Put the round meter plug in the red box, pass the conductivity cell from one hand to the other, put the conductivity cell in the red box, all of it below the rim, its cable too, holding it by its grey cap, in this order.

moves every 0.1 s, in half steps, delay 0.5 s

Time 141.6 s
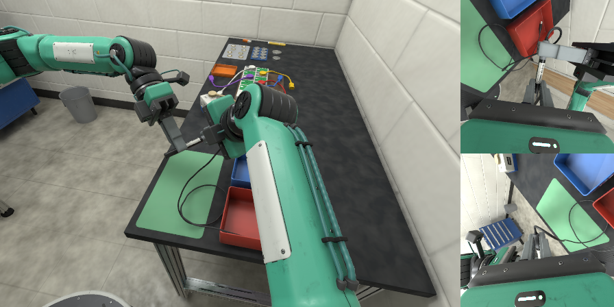C545 R489584352454571554545571445010e519565231 L477583339549564441542423451011e363562401

hold
hold
hold
hold
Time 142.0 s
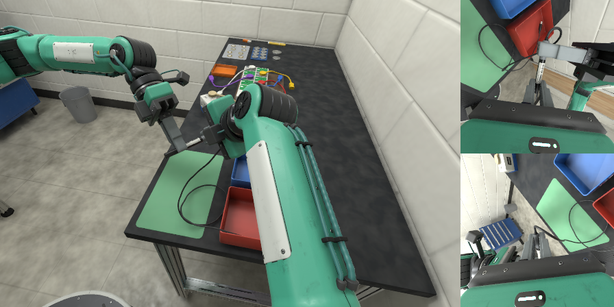C545 R489584352454571554545571445010e519565231 L477583339549564441542423451011e363562401

hold
hold
hold
hold
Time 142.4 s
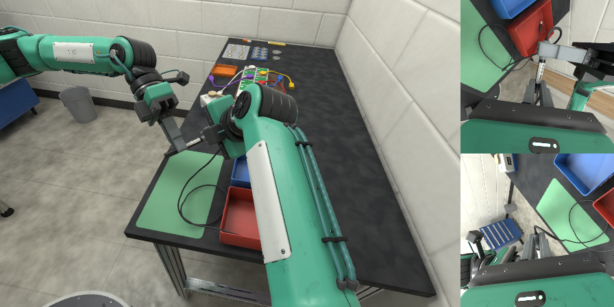C545 R489584352454571554545571445010e519565231 L477583339549564441542423451011e363562401

hold
hold
hold
hold
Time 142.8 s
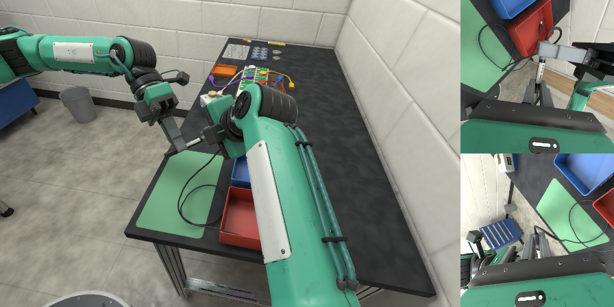C545 R489584352454571554545571445010e519565231 L477583339549564441542423451011e363562401

hold
hold
hold
hold
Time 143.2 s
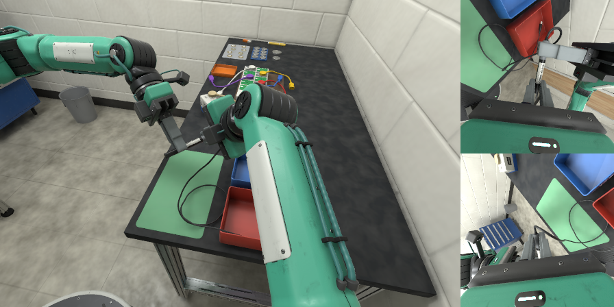C545 R489584352454571554545571445010e519565231 L477583339549564441542423451011e363562401

hold
L499498497500500500529
hold
hold
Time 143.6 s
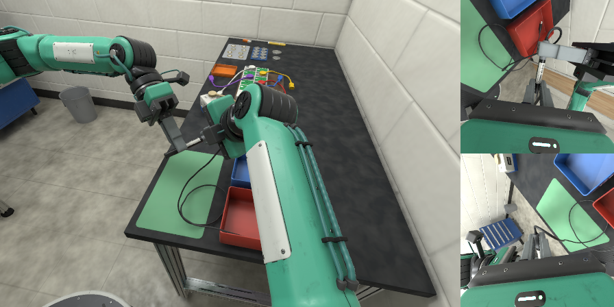C545 R489584352454571554545571445010e519565231 L477583339549564441542423451011e363562401

hold
L493490506
L478474521502500501500
L464460539506500502500
